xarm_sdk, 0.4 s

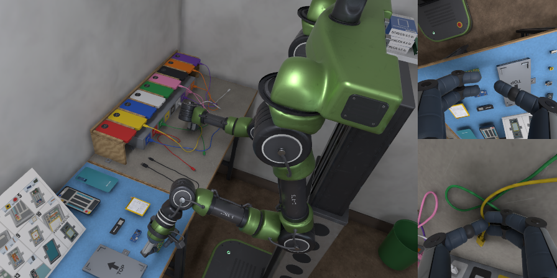R 510 -389 7, 6 -32 -94, 4 95 -32, 0, tips 0 -7 130, 12 5 131, -12 4 131. L 327 331 122, 8 1 -100, 34 94 3, 18, tips 0 18 129, 12 -17 131, -12 -17 131. Base. Camera 76 763 1063, 21 -70 -68, -92 -37 9
right.set_servo_cartesian([509.8, -389.5, 6.8, -161.3, 4.1, 179.1])
right.set_gripper_position(0)
right.move_thumb(0.0, -7.5, 129.8)
right.move_index(11.5, 4.5, 130.5)
right.move_middle(-11.5, 4.4, 131.2)
left.set_servo_cartesian([327.5, 331.4, 121.8, 178.0, 4.0, 159.8])
left.set_gripper_position(125)
left.move_thumb(0.0, 18.2, 129.2)
left.move_index(11.5, -17.3, 130.7)
left.move_middle(-11.5, -17.5, 130.9)
base.move(0.0, 0.0, 0.0)

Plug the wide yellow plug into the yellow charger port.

right.set_servo_cartesian([509.1, -389.0, 4.1, -160.1, 4.1, 180.2])
right.set_gripper_position(152)
right.move_thumb(0.0, -20.0, 128.9)
right.move_index(11.5, 20.8, 130.4)
right.move_middle(-11.5, 20.3, 130.2)
left.set_servo_cartesian([327.8, 331.3, 121.7, 178.1, 4.0, 159.8])
left.set_gripper_position(123)
left.move_thumb(0.0, 18.3, 129.1)
left.move_index(11.5, -16.6, 130.8)
left.move_middle(-11.5, -17.6, 130.8)
